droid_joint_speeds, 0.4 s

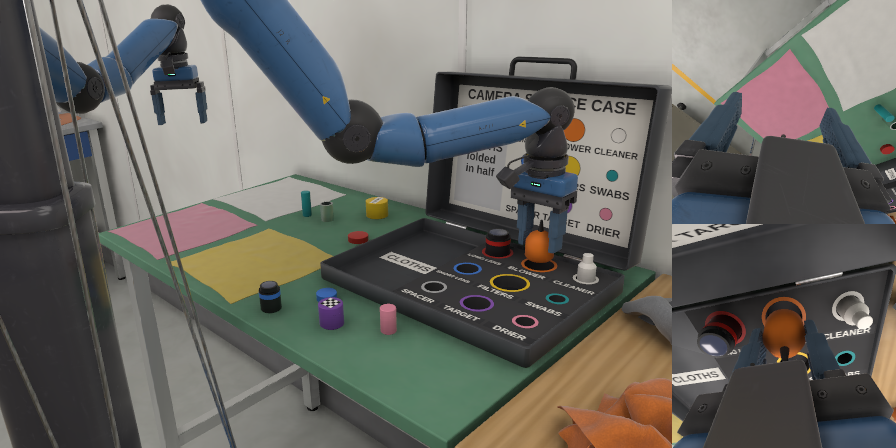R joints 77 27 71 0 -98 -34, 194 -720 75, 0 0 -100, -68 -73 0, 47. L joints -18 42 74 0 -115 18, 623 37 231, 0 0 -100, 0 -100 0, 94. Torso joints 736. Base. Camera -799 -476 498, 93 10 -36, 9 -99 -6

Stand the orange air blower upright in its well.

[0.00, 0.02, -0.11, 0.00, 0.09, 0.00, 0.61, 0.00, 0.00, 0.00, 0.00, 0.00, 0.00, 0.00, 0.000, 0.000, 0.000, 0.000]
